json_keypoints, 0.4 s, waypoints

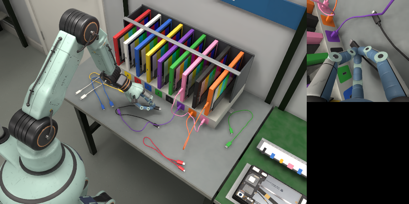R 461 -126 51, 29 -68 -68, -26 63 -74, 0, tips 0 -6 148, 7 4 148, -7 4 148. Base. Camera -226 -678 1205, 48 38 -79, 61 -79 -1
{"arm": {"points": [426.7, -44.5, 132.4, 463.8, -132.0, 58.4, 458.6, -119.5, 43.7], "thumb": [0.0, -6.2, 147.8], "index": [7.2, 3.6, 147.6], "middle": [-7.3, 3.6, 147.6]}, "base": [0.0, 0.0, 0.000]}

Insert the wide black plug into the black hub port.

{"arm": {"points": [424.3, -45.7, 136.3, 464.9, -135.8, 67.6, 457.8, -125.1, 52.3], "thumb": [0.0, 1.7, 143.6], "index": [-3.3, -2.1, 141.8], "middle": [3.1, -2.0, 141.8]}}
